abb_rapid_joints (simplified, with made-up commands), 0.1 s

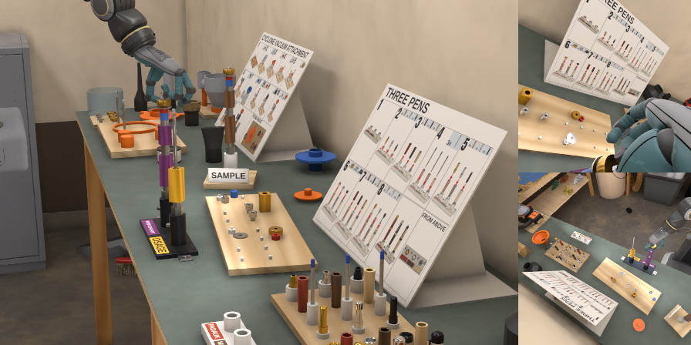R joints 6 15 -37 111 18 21 -10, 429 -295 1017, 0 0 -100, 73 -69 -1, 23, tips 14 15 90, 13 64 91, 5 36 62. Torso joints 578. Base. Camera 132 -1833 1339, 28 92 -28, 96 -29 -1
MoveAbsJ [5.6,14.9,-37.2,111.1,17.9,20.9,-10.2], v10, fine, tool0;
g_MoveTo 22.6;
Set_thumb [13.7,14.8,90.2];
Set_index [13.4,63.9,91.2];
Set_middle [4.8,36.0,61.9];
Set_torso [577.8];
Set_base [0.0,0.0,0.0];

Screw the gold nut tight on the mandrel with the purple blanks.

MoveAbsJ [11.6,13.6,-32.3,111.7,22.8,21.3,-20.2], v300, fine, tool0;
g_MoveTo 21.9;
Set_thumb [13.6,14.8,90.2];
Set_index [13.2,63.8,91.1];
Set_middle [5.2,36.6,61.5];
Set_base [0.0,0.1,0.0];
